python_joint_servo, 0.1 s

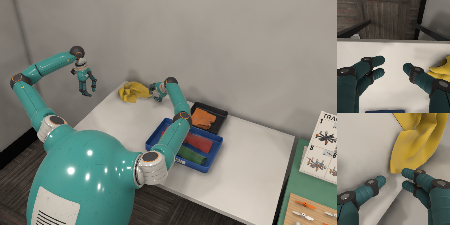R joints 114 28 -65 44 97 -52 -26, 751 84 29, 35 59 -73, 36 63 69, 26, tips 0 -22 145, 12 21 147, -12 21 146. L joints 97 95 -45 103 -71 95 35, 498 336 121, 6 -18 -98, 100 -2 6, 30, tips 0 24 146, 12 -23 147, -12 -23 147. Torso joints 319. Base. Camera -632 -590 1163, 71 29 -64, 42 -91 5
right.servo_j([1.994, 0.486, -1.130, 0.767, 1.686, -0.907, -0.446])
right.gripper.move(0.026)
right.move_thumb(0.000, -0.022, 0.145)
right.move_index(0.012, 0.021, 0.147)
right.move_middle(-0.012, 0.021, 0.146)
left.servo_j([1.702, 1.658, -0.792, 1.792, -1.235, 1.666, 0.617])
left.gripper.move(0.030)
left.move_thumb(0.000, 0.024, 0.146)
left.move_index(0.012, -0.023, 0.147)
left.move_middle(-0.012, -0.023, 0.147)
torso.move(0.319)
base.move(0.000, 0.000, 0.000)

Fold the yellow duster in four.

right.servo_j([1.998, 0.465, -1.126, 0.739, 1.685, -0.902, -0.483])
right.gripper.move(0.028)
right.move_thumb(0.000, -0.024, 0.146)
right.move_middle(-0.012, 0.022, 0.146)
left.servo_j([1.701, 1.657, -0.792, 1.790, -1.235, 1.666, 0.616])
